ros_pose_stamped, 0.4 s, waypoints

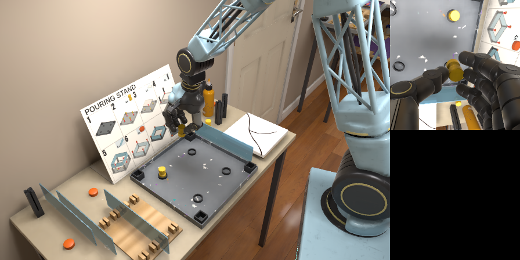R 607 -206 204, 20 -8 -98, 94 -27 21, 21, tips 0 -21 176, 30 14 176, 0 23 179, -30 13 176. Base. Camera 251 622 897, 27 -73 -62, -94 -35 0
pose: {position: {x: 0.6068, y: -0.2058, z: 0.2036}, orientation: {x: 0.796, y: 0.595, z: 0.057, w: 0.092}}
gripper: {position: 0.0208}
thumb: {thumb_x: 0.0000, thumb_y: -0.0212, thumb_z: 0.1763}
index: {index_x: 0.0303, index_y: 0.0138, index_z: 0.1762}
middle: {middle_x: 0.0000, middle_y: 0.0228, middle_z: 0.1789}
ring: {ring_x: -0.0303, ring_y: 0.0134, ring_z: 0.1763}
base: {forward: 0.0000, left: 0.0000, turn_left: 0.000}

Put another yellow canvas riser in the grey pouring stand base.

pose: {position: {x: 0.6035, y: -0.2827, z: 0.1540}, orientation: {x: 0.797, y: 0.594, z: 0.053, w: 0.091}}
gripper: {position: 0.0056}
thumb: {thumb_x: 0.0000, thumb_y: -0.0132, thumb_z: 0.1733}
index: {index_x: 0.0303, index_y: 0.0141, index_z: 0.1762}
middle: {middle_x: 0.0000, middle_y: 0.0108, middle_z: 0.1749}
ring: {ring_x: -0.0303, ring_y: 0.0136, ring_z: 0.1763}
base: {forward: 0.0005, left: 0.0000, turn_left: 0.000}
